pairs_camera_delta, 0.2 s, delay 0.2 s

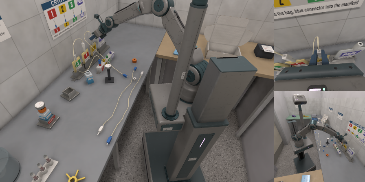R -321 -383 1180, -73 24 63, 38 -63 68, 13. Base. Camera 711, 3 -73 -69

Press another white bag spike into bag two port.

position x=+0 y=+0 z=+0 rotation rx=+0.0 ry=+0.1 rz=-0.1 grip=+19 | base forward=+0 left=+0 turn_left=+0.0
